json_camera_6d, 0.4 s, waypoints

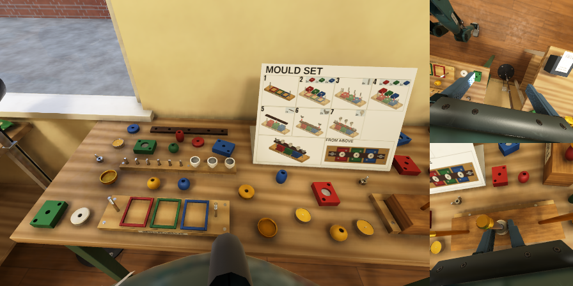R 577 141 452, 1 23 97, 100 -3 0, 28. L -556 68 204, 0 71 70, -100 -4 4, 110. Base. Camera 501, 0 -72 -70
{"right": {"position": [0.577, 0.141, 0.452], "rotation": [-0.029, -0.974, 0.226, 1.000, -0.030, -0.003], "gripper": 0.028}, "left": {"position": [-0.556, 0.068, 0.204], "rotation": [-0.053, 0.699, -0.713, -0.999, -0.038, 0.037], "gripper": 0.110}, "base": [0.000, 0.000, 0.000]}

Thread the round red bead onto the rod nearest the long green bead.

{"right": {"position": [0.577, 0.141, 0.452], "rotation": [-0.029, -0.974, 0.226, 1.000, -0.030, -0.004], "gripper": 0.045}, "left": {"position": [-0.556, 0.068, 0.204], "rotation": [-0.053, 0.699, -0.713, -0.999, -0.038, 0.037], "gripper": 0.110}, "base": [0.000, 0.000, 0.000]}
